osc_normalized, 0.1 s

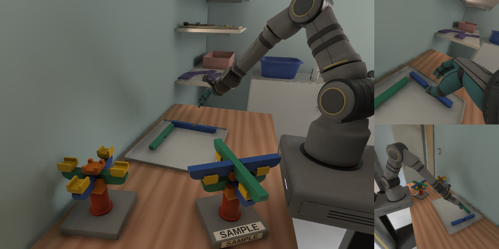R 493 -319 163, 56 8 -82, 16 -99 1, 33, tips 13 17 105, 18 62 106, 3 62 106. Base. Camera 304 604 492, 24 -88 -42, -96 -27 2

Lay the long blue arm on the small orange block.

[-0.021, -0.043, -0.088, 0.006, -0.030, -0.070, 0.19, 0.000, 0.000, 0.000, 0.000, 0.000, 0.000, 0.000, 0.000, 0.000, 0.000, 0.000, 0.000]
